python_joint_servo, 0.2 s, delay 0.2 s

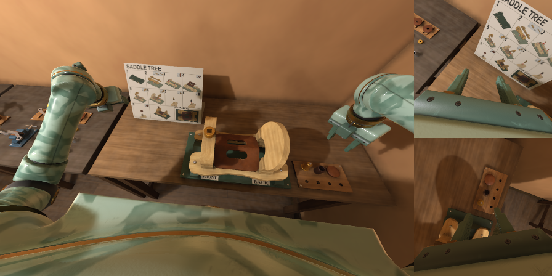R joints 51 68 -52 115 112 -134 -34, 389 -413 254, 3 -30 -96, -85 -52 14, 50. L joints 16 42 -2 123 66 -120 -101, 464 404 276, 57 23 -79, 37 -93 0, 62. Torso joints 488. Base. Camera 96 8 652, 54 6 -84, 11 -99 0
right.servo_j([0.889, 1.180, -0.900, 2.008, 1.958, -2.342, -0.588])
right.gripper.move(0.050)
left.servo_j([0.271, 0.727, -0.027, 2.141, 1.144, -2.089, -1.756])
left.gripper.move(0.062)
torso.move(0.488)
base.move(0.000, 0.000, 0.000)

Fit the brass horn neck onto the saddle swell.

right.servo_j([0.461, 1.362, -0.735, 2.153, 1.287, -1.604, -1.369])
left.servo_j([0.272, 0.726, -0.028, 2.141, 1.143, -2.088, -1.756])
